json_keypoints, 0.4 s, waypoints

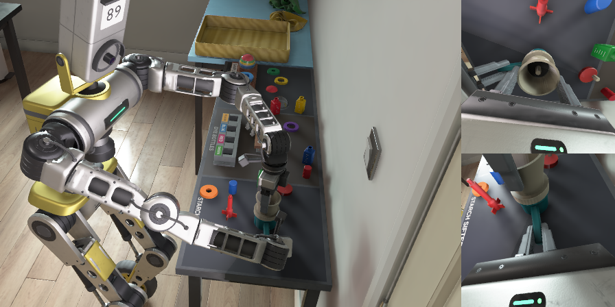R 550 10 28, -24 75 -61, 95 30 -1, 15. L 526 94 97, 0 0 -100, 6 100 0, 72. Base. Camera 706 -866 1022, -24 75 -62, 94 34 5
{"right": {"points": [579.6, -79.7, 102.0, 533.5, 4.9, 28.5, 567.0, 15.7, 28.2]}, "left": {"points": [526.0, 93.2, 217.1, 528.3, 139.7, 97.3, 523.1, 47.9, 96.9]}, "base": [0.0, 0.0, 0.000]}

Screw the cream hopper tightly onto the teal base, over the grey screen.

{"right": {"points": [579.8, -80.1, 101.6, 540.7, 6.6, 27.8, 559.8, 12.8, 27.7]}, "left": {"points": [525.7, 93.1, 217.1, 532.4, 136.9, 97.3, 518.9, 50.4, 96.9]}, "base": [-0.2, 0.0, 0.000]}
